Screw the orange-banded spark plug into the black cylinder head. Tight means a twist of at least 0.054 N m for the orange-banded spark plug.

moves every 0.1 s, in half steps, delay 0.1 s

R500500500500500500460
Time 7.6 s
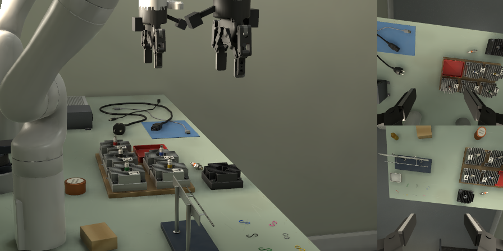C514 R522554570500600500467500594085e484470500 L478566674500600500533500406085e410458700

R498506512500504498460 L496500510
R492514532502512496460 L490500528
R487526558502522492460e483476548 L483500550
R483538578502530490465e465460582 L477500568
R479542586502532488500e459460596 L475500574
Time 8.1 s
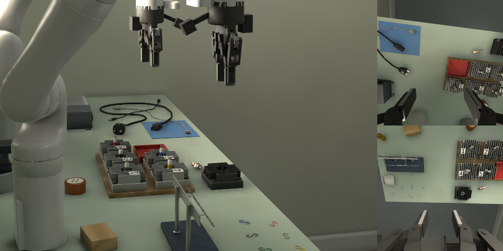C514 R520558579504600501479500598042e483468506 L476566682500600500533500406085e406457701

R481540580502532488500e463470594 L475500570
R483538576502530488500e471480590 L477498566
R483536576502528488500e477488588 L477500566
R483538574502526488500e481494588 L477500566
R483540572500526488500e483502590 L479500564
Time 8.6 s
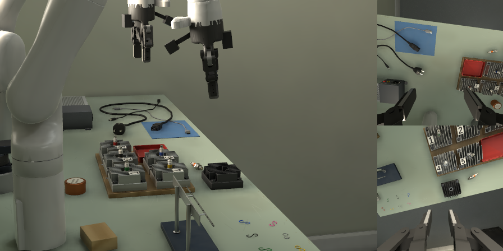C514 R514571603515599498511501599032e475462537 L468566703500600500533500406085e396455704

R483542572500526490500e485508594 L479500564
R483542572500526490500e481512598 L479500560
R483544572498528488500e477518604 L481500550
R481548572496530488500e473526610 L484500542
R481552574496532488500e467536618 L488500532
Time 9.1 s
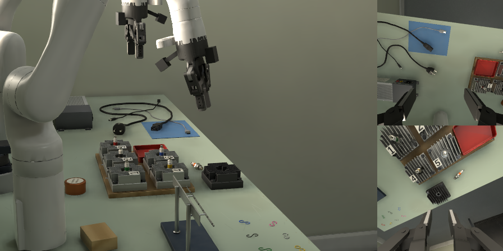C514 R510582620522597491534501594032e472465559 L463566717500600500533500406085e392455705

R483556574496534488500e459546624 L494500522
R483562572494536486500e461560626 L496500512
R485566568492540486500
R487572560490542486500
R491574548488544486500
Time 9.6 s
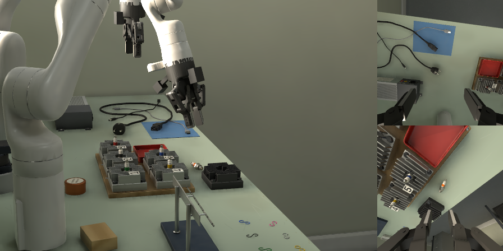C514 R506598640526594477565500576032e464480592 L462566722500600500533500406085e391455706

R492568532490540490500
R498554514492534492500
R504538504494524494500
R500526500494514498500
R502510498498508498500
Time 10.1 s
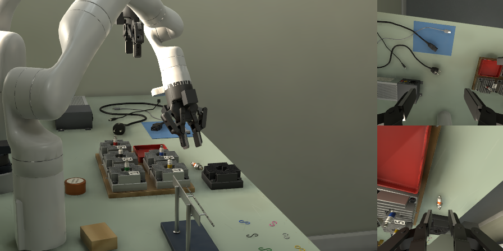C514 R505613646523589460586500551032e463502612 L462566722500600500533500406085e391455706

R502504498
R500502500500500500500
hold
R500500500
hold
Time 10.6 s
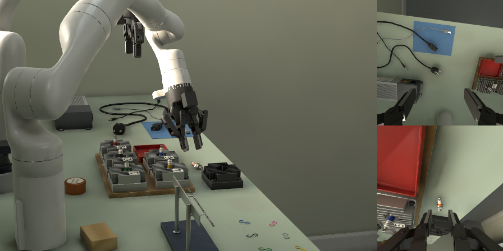C514 R505614646523588459587500549032e464504614 L462566721500600500533500406085e391455706

hold
R502510498500500500492
R502522494
R502532490
R504530492
R504526496
R504520496
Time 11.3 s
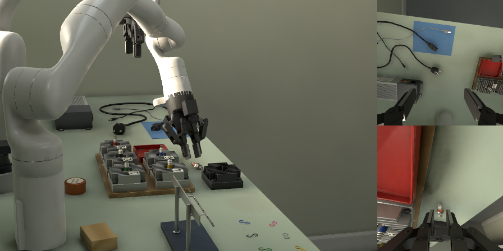C514 R505620644523588459587500549024e465507615 L462566721500600500533500406085e391455706

R502514496
R502508498
R500504498
hold
R500500500
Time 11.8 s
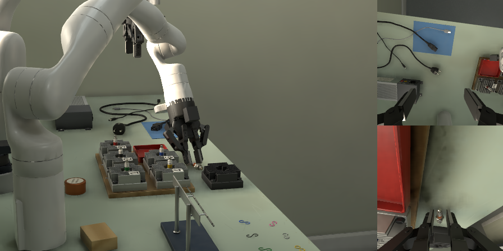C514 R506623643523588459587500549024e465508615 L462566721500600500533500406085e391455706

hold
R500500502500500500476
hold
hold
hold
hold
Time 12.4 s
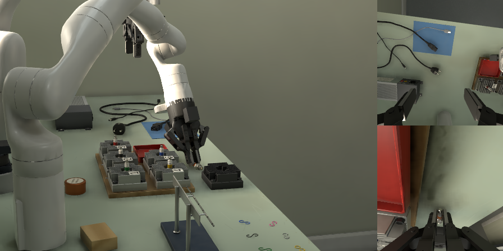C514 R506623643523588459587500549009e465508615 L462566721500600500533500406085e391455706

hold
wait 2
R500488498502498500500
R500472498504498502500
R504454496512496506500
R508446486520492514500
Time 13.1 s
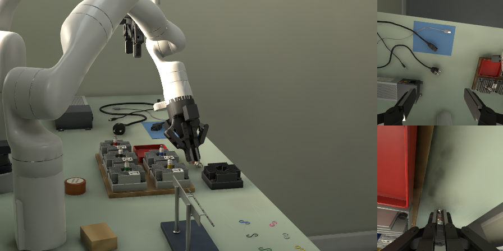C514 R506619643523589462586500551009e466502611 L462566721500600500533500406085e391455706

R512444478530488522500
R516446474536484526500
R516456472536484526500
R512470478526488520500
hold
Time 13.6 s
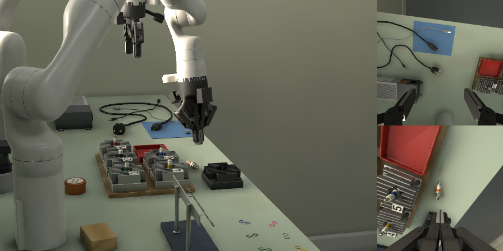C514 R510606637508599490579500561000e478481584 L462566722500600500533500406085e391455706

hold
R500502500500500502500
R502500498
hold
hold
